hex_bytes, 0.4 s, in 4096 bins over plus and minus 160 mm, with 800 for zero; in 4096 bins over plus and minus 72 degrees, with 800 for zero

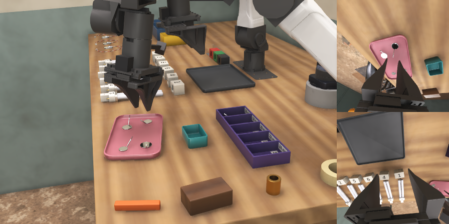R 64 251 998, 3 100 0, 25 0 -97, 75. L -72 312 762, -16 98 -11, 87 9 -49, 28. Camera 368, -2 40 92, 100 5 0

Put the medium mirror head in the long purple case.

80080080080080080000080B8008818037FD7F6A0C
